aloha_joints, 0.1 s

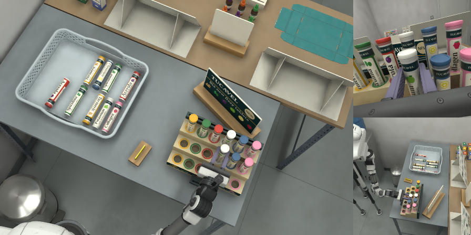R joints 90 29 -36 114 -120 54 -25, 678 -435 1050, 98 -21 -4, -21 -98 1, 28. Torso joints 645. Base. Camera 193 -250 2494, 37 1 -93, 20 -98 7
[1.573, 0.507, -0.623, 1.990, -2.101, 0.948, -0.428, 0.25, 0.645, 0.000, 0.000, 0.000]

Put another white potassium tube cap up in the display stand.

[1.597, 0.509, -0.621, 1.917, -1.904, 0.965, -0.592, 0.00, 0.645, 0.000, 0.000, 0.000]
